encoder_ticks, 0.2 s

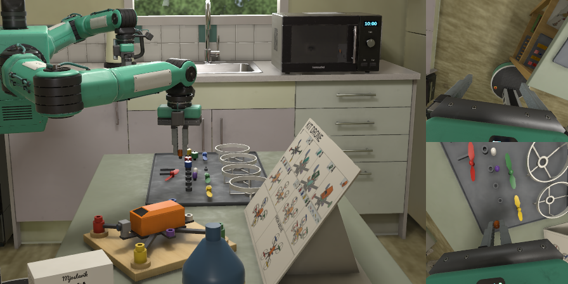R joints 91 79 -91 117 -89 90 -33, 471 -429 917, 0 1 -100, 94 -33 0, 13. L joints 108 65 -89 130 106 -98 66, 417 276 1024, 0 0 -100, 0 -100 0, 110. Torso joints 560. Base. Camera 158 -2013 1341, 24 94 -24, 97 -25 -1
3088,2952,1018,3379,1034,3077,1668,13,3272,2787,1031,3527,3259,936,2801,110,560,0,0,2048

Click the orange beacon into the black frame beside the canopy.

3092,3023,1022,3374,1035,3091,1565,0,3266,2788,1027,3529,3251,941,2801,110,565,0,0,2048
